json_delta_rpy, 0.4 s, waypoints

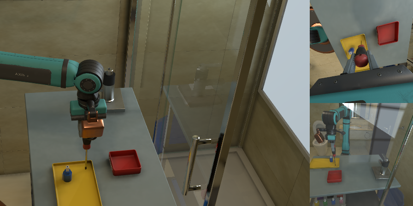R 555 -1 1027, 0 3 -100, 97 23 0, 32. Base. Camera 644 -1308 2104, 7 81 -58, 99 -1 11

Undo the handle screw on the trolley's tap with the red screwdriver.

{"arm": {"position": {"x": 0.5, "y": 0.0, "z": 27.1}, "rotation": {"roll": -1.3, "pitch": -0.1, "yaw": -0.5}, "grip": 0.26}, "base": {"forward": -0.1, "left": -0.1, "turn_left": 0.0}}
